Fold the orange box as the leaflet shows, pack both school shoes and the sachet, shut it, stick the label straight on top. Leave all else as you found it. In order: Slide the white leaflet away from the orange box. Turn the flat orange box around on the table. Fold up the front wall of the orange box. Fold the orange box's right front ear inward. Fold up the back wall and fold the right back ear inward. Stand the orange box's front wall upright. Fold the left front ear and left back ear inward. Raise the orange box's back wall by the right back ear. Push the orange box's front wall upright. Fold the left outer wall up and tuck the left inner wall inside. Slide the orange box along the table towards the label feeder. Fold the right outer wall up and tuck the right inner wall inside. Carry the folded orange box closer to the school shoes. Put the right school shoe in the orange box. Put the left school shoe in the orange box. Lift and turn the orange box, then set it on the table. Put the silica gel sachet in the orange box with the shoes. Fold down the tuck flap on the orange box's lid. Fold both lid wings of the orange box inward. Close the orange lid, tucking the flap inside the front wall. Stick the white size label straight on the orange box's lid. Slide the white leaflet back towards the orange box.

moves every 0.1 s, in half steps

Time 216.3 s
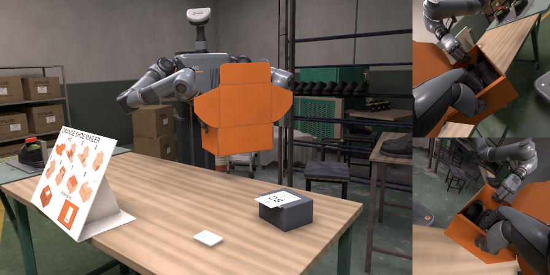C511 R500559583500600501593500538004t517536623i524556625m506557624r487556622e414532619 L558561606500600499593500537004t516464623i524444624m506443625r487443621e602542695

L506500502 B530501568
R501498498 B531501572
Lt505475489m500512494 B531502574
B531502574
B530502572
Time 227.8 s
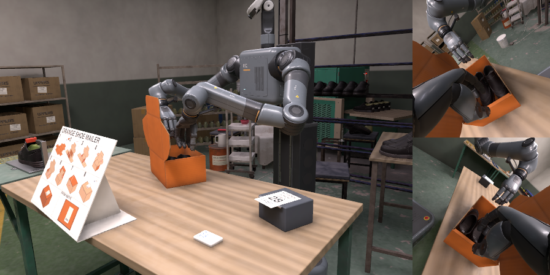C511 R455571626501600500543499410030t517523624i526570624m506570624r485570621e488537720 L480573568500600500545500410031t516477624i526430625m506430625r485430621e574545536

R500498503 L503496502
hold
hold
R492502514494518501500 L512504469500474500500i500499500r500499500
R481502534490534500500 L526506434503446500500t500506500i501494500m500494500r499494500
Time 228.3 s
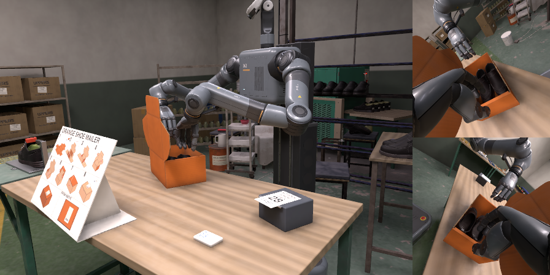C511 R454572628501600497535497406030t517523624i526570624m506570624r485570621e489537722 L482573563500600500556500417031t516477624i526429625m506429625r485429621e577545535

R476500570488540499500 L538506408503438500500t500512500i501489500m500488500r499489500
R469500605488540499500 L545506390500438500500t500516500i501485500m500485500r499485500
R459504638487538497500 L544506375498440499500t500514500i501486500m500486500r499487500e582500503
R451508647490534497500 L542508368498440499500r499491500
R467506598494522498500 L536508366498440499500
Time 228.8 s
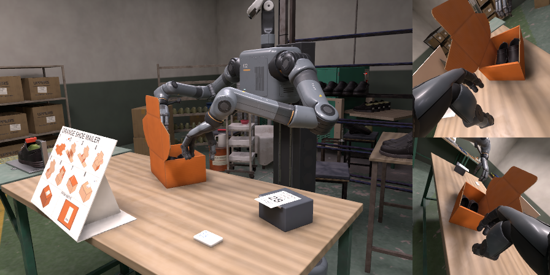C511 R444572659500599486501486401030t517523624i526570624m506570624r485570621e508534744 L494575532500600501592501461068t516495624i527411625m506411625r484411621e599546535

L529508368500440500500
L523508373500444500500
L516508381498446499500
L512506390498448499500
R500500503 L508506392498450499500
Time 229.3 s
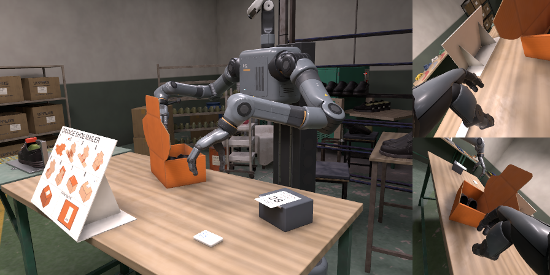C511 R443572660500599486500486401030t517523624i526570624m506570624r485570621e510533745 L499576499499600501599500512069t516496624i527410625m506410625r484410621e604545535

L505506390498450499500
L502506387498450499500
L494506387498450499500
L493506385498450499500
L489506387498450499500
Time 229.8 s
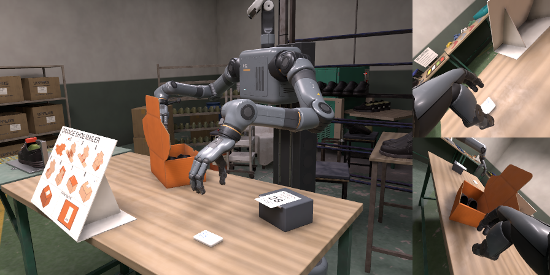C511 R444572660500599486500486401030t517523624i526570624m506570624r485570621e510533745 L499578468500600501582499557069t516496624i527410625m506410625r484410621e594543532

L485504395497452500500
L488502435497470500500
hold
L497500500
hold
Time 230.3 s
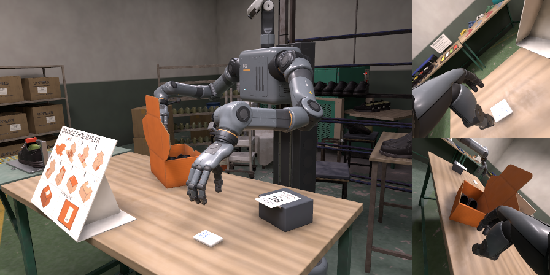C511 R444572660500599486500486401030t517523624i526570624m506570624r485570621e510533745 L498578456500600500571500571069t516496624i527410625m506410625r484410621e584540530

L499508502500500500500t501503500i500498500m500497500r500497500
L493552499
L491598498i500498500
L491608498t500501500
L493592499
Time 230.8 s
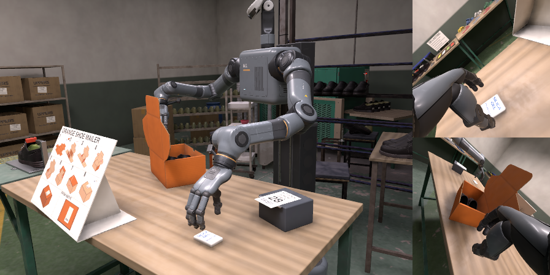C511 R443572660500599486500486401030t517523624i526570624m506570624r485570621e510533745 L496597455500600500571500571075t517499624i528408625m506407625r483407621e580544533

L496570502
L500554503
L499538502
L500528500
L500516500
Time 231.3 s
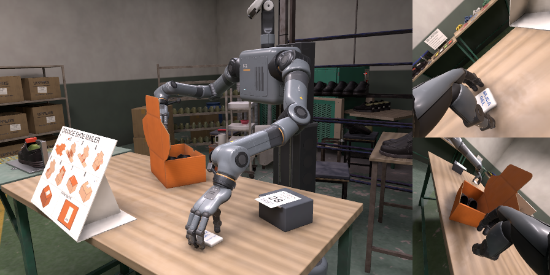C511 R444572660500599486500486401030t517523624i526570624m506570624r485570621e510533745 L496608455500600500571500571075t517499624i528408625m506408625r483407621e575545536

hold
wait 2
Lt500498500i500501500m500503500r500502500
Lt500495500i500504500m500505500r500504500
hold
Lt500495500i500504500m500505500r500504500
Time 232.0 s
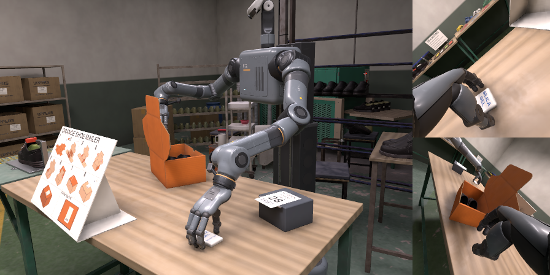C511 R444572660500599486500486401030t517523624i526570624m506570624r485570621e510533745 L495609455499600499571501571069t517495624i527411625m506410624r484411621e575546536

Lt500496500i500504500m500505500r500504500
Lt500496500i500504500m500505500r500504500
Lt500496500i500504500m500505500r500504500
Lt500496500i500504500m500505500r500505500
Lt500495500i500504500m500505500r500505500
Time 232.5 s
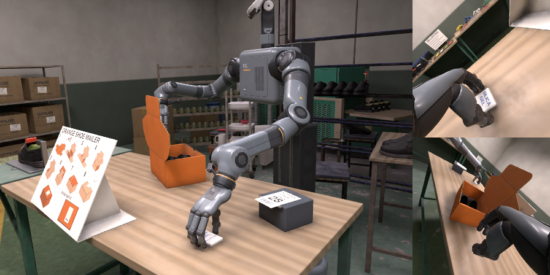C511 R444572660500599486500486401030t517523624i526570624m506570624r485570621e510533745 L496609455499600499571501571059t517491624i527417625m506415624r484417621e575546536

Li500504500m500505500r500505500
Lt500496500i500505500m500505500r500505500
Lt500496500i500505500m500505500r500505500
Lt500496500i500505500m500505500r500506500
Lt500495500i500505500m500505500r501506500
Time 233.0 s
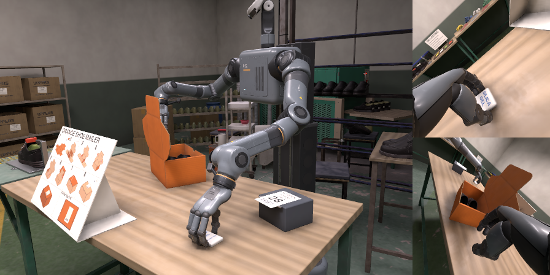C511 R444572660500599486500486401030t517523624i526570624m506570624r485570621e510533745 L496608455499600500571501571049t517488624i526421625m506423624r485424621e575546536

Lt500501500i499506500m500505500r500500499
Li499506500m500499500
Lt500499500i500501500m500501500r500501500
Lt500493500i500502499r500501500
Lt500489499i500504499m500503499
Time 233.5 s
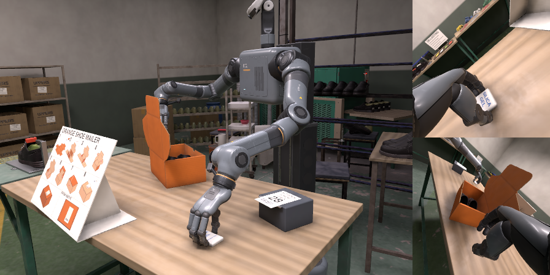C511 R444572660500599486500486401030t517523624i526570624m506570624r485570621e510533745 L495608455499600500571501571047t517488624i526424625m506425625r485426621e575546536

Lr500501500
Li500505499
hold
Lm500503500r500502500
L500494500
L501482498
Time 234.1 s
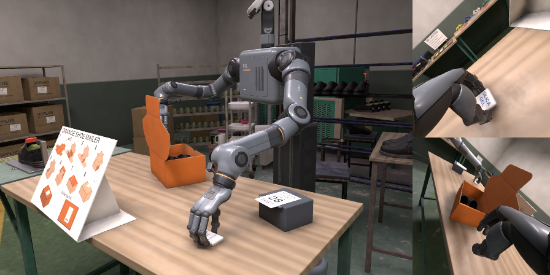C511 R444572660500599486500486401030t517523624i526570624m506570624r485570621e510533745 L496608456500600500571500571044t517486623i526425624m506426625r485426621e575545536

L503464500
L503448502
L504424508
L505402514
L506380518
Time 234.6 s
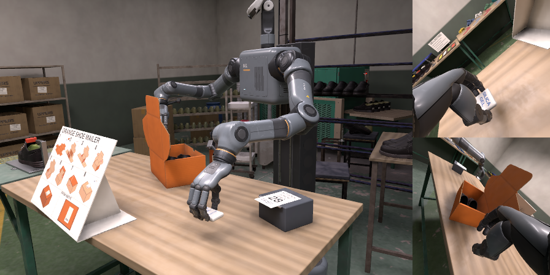C511 R444572660500599486500486401030t517523624i526570624m506570624r485570621e510533745 L496588458500600500571501571044t517486623i526426624m506426625r485427621e582544533

L508374519
L506416515
L504470505
hold
L498502499
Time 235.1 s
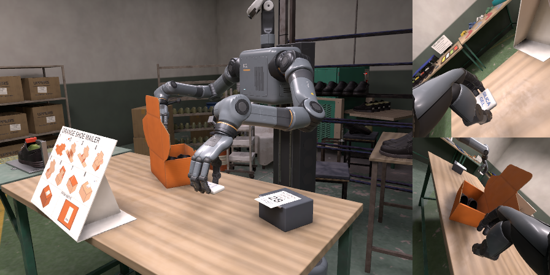C511 R443572660500599486500486401030t517523624i526570624m506570624r485570621e510533745 L497574460500600500571500571044t517486623i526426624m506426625r485427621e586542531

hold
Lt502492500i500504500r500502499
hold
L497500500
hold
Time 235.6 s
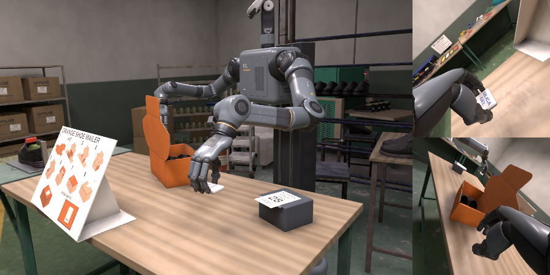C511 R444572660500599486500486401030t517523624i526570624m506570624r485570621e510533745 L497574460500600500571500571044t518486624i526425625m506426625r485427621e585542531

hold
hold
L501498551500502500500t499492499
L501498602500506500500
L501498622500508500500
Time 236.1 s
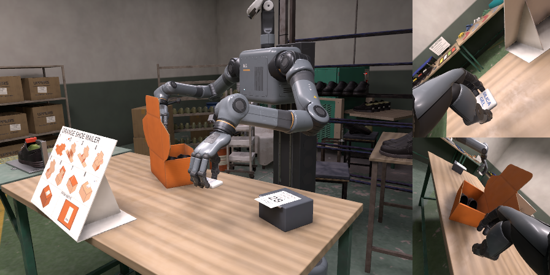C511 R443572660500599486500486401030t517523624i526570624m506570624r485570621e510533745 L497574474500600500573500569044t517486624i526425625m506426625r485427621e590545534

L498496620500508500500e540526526
L495498620500508500500
L491500619501508498500
L488500620503508500500
L485498620502508501500
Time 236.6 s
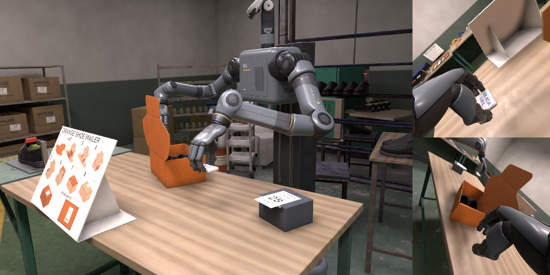C511 R443572660500599486500486401030t517523624i526570624m506570624r485570621e510533745 L495574507499600500578501563043t517486624i526425625m506426625r485427621e598553542

L484498619500508500500
L483498616501508498500
L480498614501508498500
L478498617503508500500
L474498619502508501500e470516519
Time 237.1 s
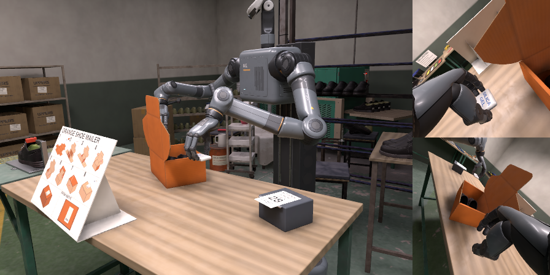C511 R444572660500599486500486401030t517523624i526570624m506570624r485570621e510533745 L490574536500600500582500558043t517486624i526425625m506426625r485427621e595558548

L470498623500510500500e460514519
L464498631500510500500e444516527
L458498639501508498500e432518536
L454498644503508500500e421514543
L451498644502510501500
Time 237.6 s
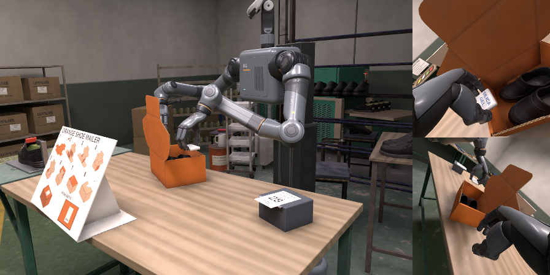C511 R443572660500599486500486401030t517523624i526570624m506570624r485570621e510533745 L478574576500600500586500550043t517486624i526425625m506426625r485427621e579563557

R500500500 L450498639500510500500
L451498632500510500500
L455498617502510501500e423486537
L458498599502510501500e427468506
L465500574503508500500e435464492
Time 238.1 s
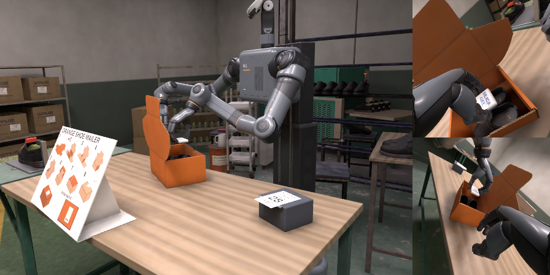C511 R443572660500599486500486401030t517523624i526570624m506570624r485570621e510533745 L466573608500600499591501542043t517486624i526425625m506426625r485427621e557560567

L472504549503508500500e453470492
L478524521e481486492
L482546504
L486566495500502500500
L491572493
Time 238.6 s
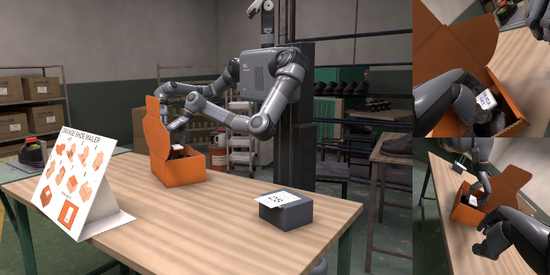C511 R443572660500599486500486401030t517523624i526570624m506570624r485570621e510533745 L461585611500600500592500540043t517486624i526425625m506426625r485427621e552557566

L495558494
L498536499
L500516500
hold
Lr500501500
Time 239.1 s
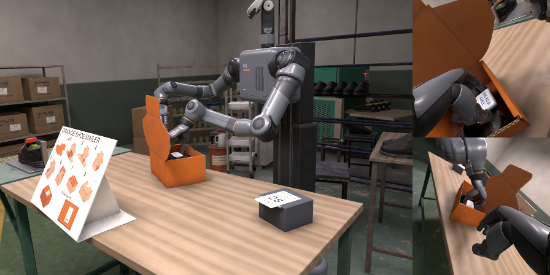C511 R443572660500599486500486401030t517523624i526570624m506570624r485570621e510533745 L460592611500600500592500539043t517486624i526425625m506426625r485427621e554558566

hold
hold
hold
L501498498
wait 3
Rt500495500i501506500m500505500r499506500 Lt500496500i500502500m500501500r500501500
Rt500489500i501511500m500511500r499511500 Lt500501500i500501500m500501500r500501500
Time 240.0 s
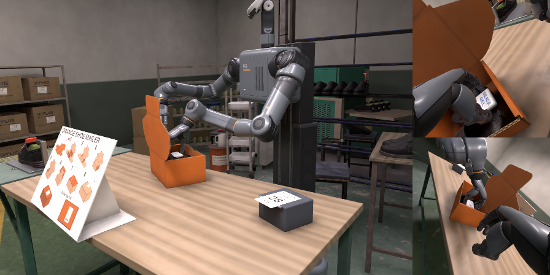C511 R443572660500599486500486401032t517522624i526571624m506572624r485572621e510533745 L460591611500600500592500539044t517486624i526425625m506426625r485427621e554558566

Rt500484500i501516500m500515500r499515500 Li500499500m500499500r500499500
Rt500482500i502517500m500517500r498517500 Lt500501500i500498500m500498500r500498500
Rt500483500i501516500m500516500r499516500 Lt500501500i500497500m500497500r500497500
Rm500511500r499511499 Lt500502500i500497500m500497500r500497500
Lt500506500i501493500m500492500r499491500
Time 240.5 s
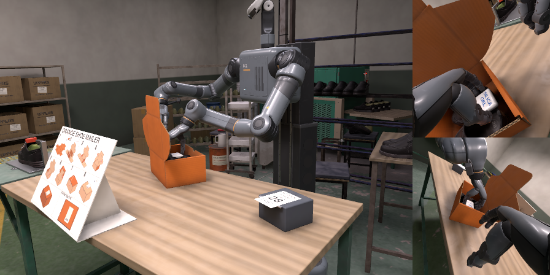C511 R443572660500599486500486401081t517498624i528595625m506595625r483595621e510533745 L460591611500600500592500539050t517489624i526422625m506423625r485424621e554558566

Lt500504500
L498500499t500501500
hold
hold
Lt500499500
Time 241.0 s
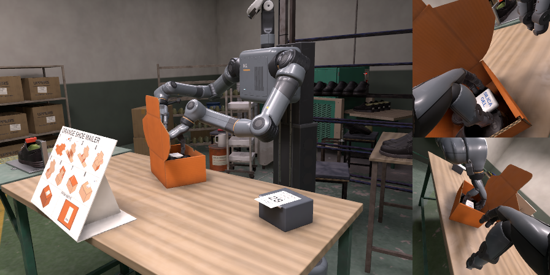C511 R443572660500599486500486401084t517496624i528596625m506597625r483597621e510533745 L460591611500600500592500539059t517492624i527416625m506416625r484416621e554558566

R500466490496508502500 L503486500
R501408473488520506500 L504464501
R503370457483526509500 L512438504e491490493
R505364445481530511500 L525416510e488490493
R505376438481530511500 L536418503502516501500
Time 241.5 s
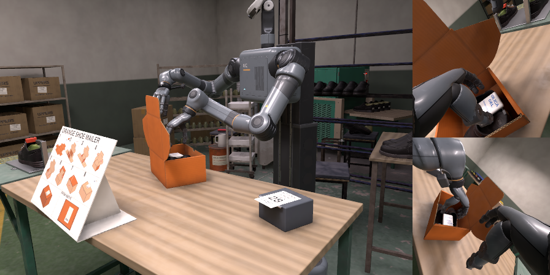C511 R444545649489596475482473406084t517496624i528596625m506597625r483597621e510530747 L464577612499600500593500538058t517491624i527416625m506416625r484416621e552556565

R504388432480530510500 L539436489500540503500
R503404424480530510500 L541452471500556503500
R505422418480530510500 L542458459500562503500
R507440417480530512500e460524457 L542462449502564501500
R506460414480528512500e461548437 L544466440503562502500
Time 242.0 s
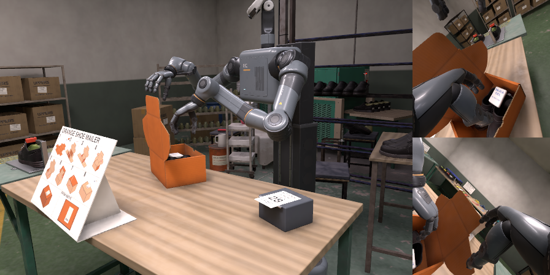C511 R445523628471588464461454420084t517496624i528596625m506597625r483597621e501531741 L475564603498600502599503485058t517491624i527416625m506416625r484416621e564553548

R506478408479530511500 L543470432503560502500
R507492399476536512500 L541476425500556503500
R509500391473540515500 L539480417500554503500
R511502379472542516500 L542482401502554501500
R513504376471544518500 L544484385502556501500
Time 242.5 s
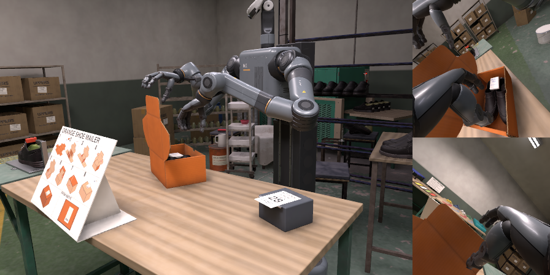C511 R446521599447574458444433451084t517496624i528596625m506597625r483597621e495551709 L486558580496600504578505437058t517491624i527416625m506416625r484416621e582541531

R512510403472540519500 L546486366502560501500e554450463
R508524441477534520500 L548488350503562502500e537460475
R503554480484520518500 L546492336503562502500e516466482
R505576504489506514500 L544494336502558501500
R518568516495500509500 L527496394501536498500
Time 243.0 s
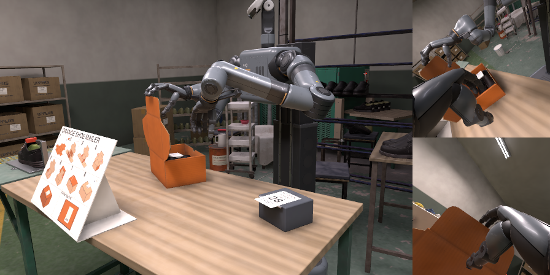C511 R448533588429558459448418475084t517497624i528596625m506597625r483597621e505561694 L499555540496600508534509406058t517491624i527416625m506416625r484416621e591530524

R534546521498500506500e529512538 L509500462501514498500
R538540522495502514500e526508541 L502502494
R532550517489502524500e524506544 L501502498
R518560509482500539500i499491502e506496541 L498502499498498499500
R505562504479500547500i499491502e486488525
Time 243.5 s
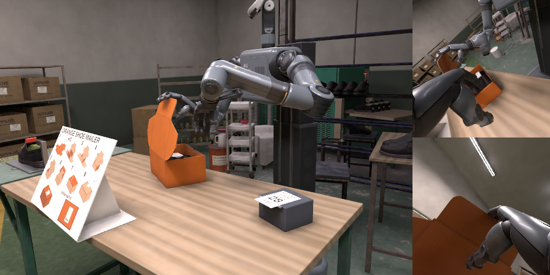C511 R457541592418532454470405487088t517497624i529605622m506597625r483597621e511563705 L500555539497600508531509405058t517491624i527416625m506416625r484416621e589529523

R503568502487498533500i499488504
R505558504i499486504
R523532513508500486500i499490503
R540518521518502464500
R537514521525502451500
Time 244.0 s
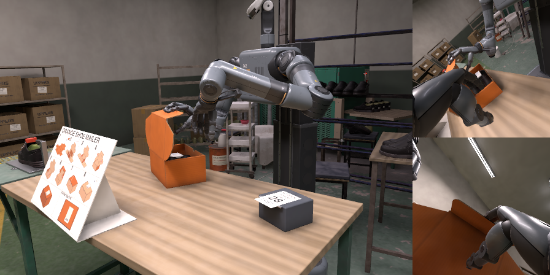C511 R464552595421540454464408483084t517497624i528596626m506598625r483597621e515564709 L499555538497600508532509406058t517491624i527416625m506416625r484416621e589529523

R523518516529502446500i499494500e558520497
R511522509529500444500e540516481
R509522507529498446500e524514473
R532514520526492457500e519508492
R551506535521486466500i500498500m500494501e516500518
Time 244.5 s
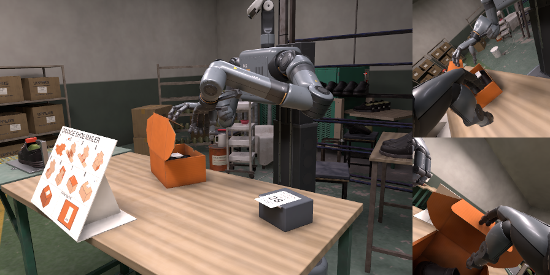C511 R473556600448579466431438462083t517497624i528591626m506602624r483597621e526568707 L499555538497600509532509406058t517491624i527416625m506416625r484416621e590529523

R530512543523472470500i500501500m500493501e490484545
R494524546526458470500i500505500m500493501e457466565
R469534547527452468500i501505500e431446576
R458534548529450469500i500504499m500495500e420428577
R455522554524448478500m500501500
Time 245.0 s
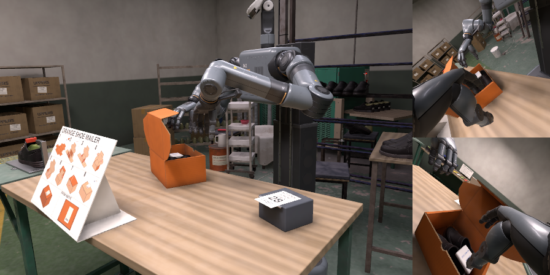C511 R470563612484595475442470424082t517497624i528596625m506594625r483597621e514557724 L499555538497600508532509406058t517491624i527416625m506416625r484416621e590529523

R462506559518444486500m500503500
R467496565513442493500m500503500
R462492572511442499500e464390566
R458490576510442500500e486430540
R457488578509440502500e495466516
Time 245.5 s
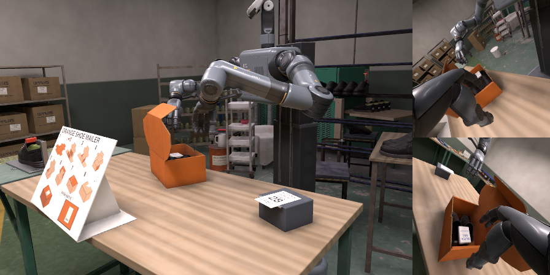C511 R460562632498598483490483402084t517497624i528597625m506597625r483597621e502530742 L499555539497600508532509406058t517491624i527416625m506416625r484416621e590529523

R457482585509440502500e488472506
R454476596510438500500e478472498
R449468602510436500500
R449462602508438499500
R466474570506458499500
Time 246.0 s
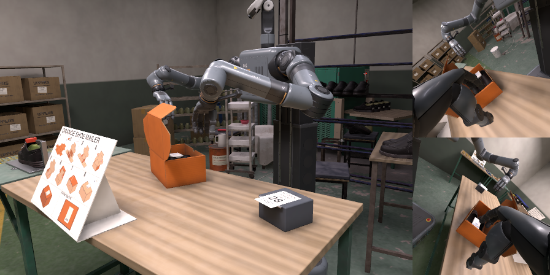C511 R448554657503599490544490411084t517496624i528597625m506597625r483597621e497522742 L499555539497600508532509406058t517491624i527416625m506416625r484416621e590529523

R485490529
R498500506504496498500
R503502500
hold
hold
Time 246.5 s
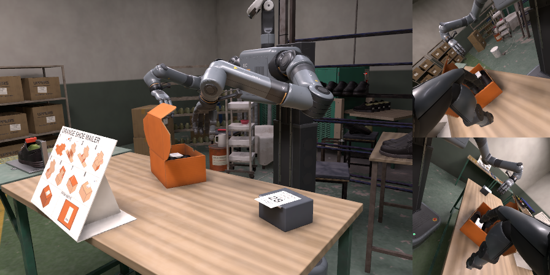C511 R447553659504600492548491413084t517497624i528597625m506597625r483597621e495522740 L499555538497600508532509406058t517491624i527416625m506416625r484416621e590529523

hold
hold
R499502502
hold
R500502500
hold
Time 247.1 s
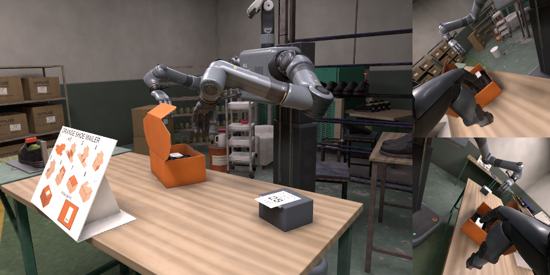C511 R447554659504600492547491412084t517497624i528597625m506597625r483597621e495522740 L499555538497600508532509406058t517491624i527416625m506416625r484416621e590529523

hold
R479504468497480510500t500504500i500495500m500496500r501494500 L464504505494520508500
R458506437494458521500t500509500i499489500m500490500r501489500 L426508511489542517500
R445510421494450524500t500511500i499488500m500488500r501488500 L405512512487550520500
R443512423494450524500t500509500i499495500m500495500r501494500 L405514512487550520500
